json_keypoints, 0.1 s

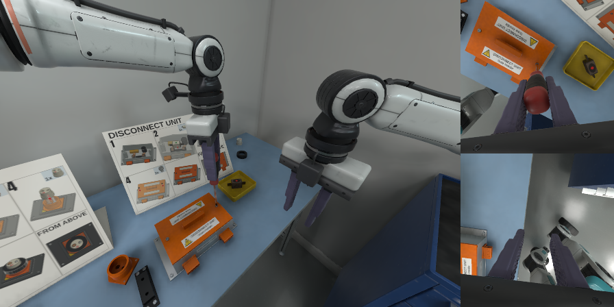R 349 -201 1028, 0 0 -100, -85 -53 0, 42. L 474 -13 1068, -1 -2 -100, 95 -32 0, 29. Base. Camera 157 -12 1341, 82 -12 -57, -14 -99 0
{"right": {"points": [349.3, -200.4, 1147.8, 375.7, -184.2, 1027.7, 322.8, -217.2, 1027.8]}, "left": {"points": [474.3, -11.0, 1188.4, 496.7, -21.3, 1068.4, 450.4, -5.6, 1068.4]}, "base": [0.0, 0.0, 0.000]}

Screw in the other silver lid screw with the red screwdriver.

{"right": {"points": [349.5, -200.5, 1147.7, 375.9, -184.2, 1027.6, 323.0, -217.3, 1027.7]}, "left": {"points": [476.6, -10.9, 1185.4, 481.4, -20.1, 1065.4, 468.1, -5.2, 1065.4]}, "base": [-0.2, -0.1, 0.000]}
